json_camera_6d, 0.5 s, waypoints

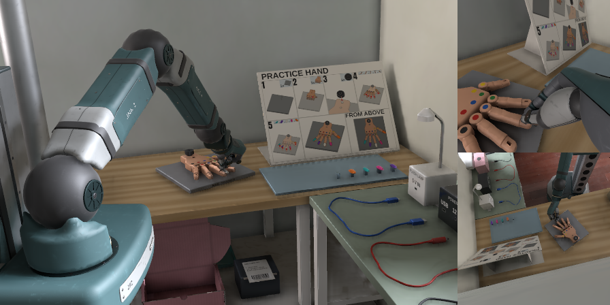R -12 37 1575, -27 64 73, 85 -20 49, 0, tips 16 41 125, 17 52 126, 6 43 71. Base. Camera 591, -6 -94 -32
{"arm": {"position": [-0.012, 0.037, 1.575], "rotation": [-0.453, -0.746, 0.488, 0.851, -0.199, 0.486], "gripper": 0.000, "thumb": [0.016, 0.041, 0.125], "index": [0.017, 0.052, 0.126], "middle": [0.006, 0.043, 0.071]}, "base": [0.000, 0.000, 0.000]}

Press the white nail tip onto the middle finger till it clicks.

{"arm": {"position": [-0.012, 0.038, 1.576], "rotation": [-0.453, -0.745, 0.489, 0.852, -0.200, 0.484], "gripper": 0.000, "thumb": [0.016, 0.046, 0.124], "index": [0.017, 0.048, 0.125], "middle": [0.006, 0.043, 0.071]}, "base": [0.000, 0.000, 0.000]}
